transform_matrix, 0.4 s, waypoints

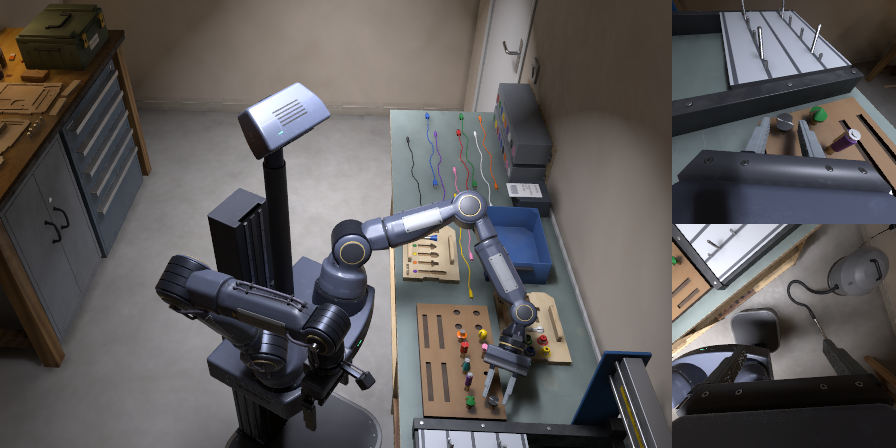R 312 -318 357, 0 0 -100, 0 -100 0, 110. L 566 76 60, 8 -82 -57, -99 -10 1, 40. Base. Camera 686 -892 1426, -39 64 -66, 85 52 0
right matrix: 1.000 0.000 -0.002 0.312 0.000 -1.000 0.001 -0.318 -0.002 -0.001 -1.000 0.357; gripper: 0.110
left matrix: 0.067 -0.995 0.080 0.566 -0.565 -0.104 -0.819 0.076 0.823 0.010 -0.569 0.060; gripper: 0.040
base: 0.000 0.000 0.000

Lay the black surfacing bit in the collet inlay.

right matrix: 1.000 0.000 -0.001 0.312 0.000 -1.000 0.001 -0.318 -0.001 -0.001 -1.000 0.358
left matrix: 0.062 -0.995 0.084 0.566 -0.569 -0.104 -0.816 0.076 0.820 0.003 -0.572 0.055; gripper: 0.024
